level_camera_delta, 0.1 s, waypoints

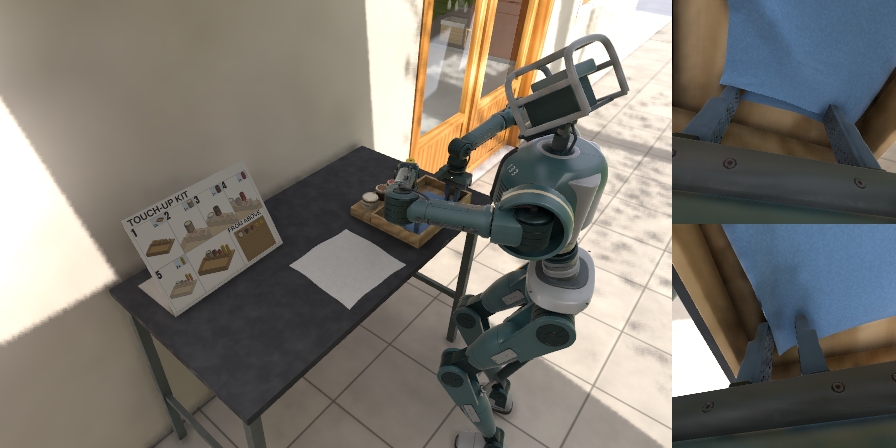R 408 985 1444, 0 100 0, -75 0 66, 22. L 221 988 1297, 1 100 0, 82 -1 -57, 82. Base. Camera 1014, -1 60 80, 100 1 0

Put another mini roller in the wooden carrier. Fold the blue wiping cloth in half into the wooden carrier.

R499457500500500500500 L500462498500500500501 B499499500
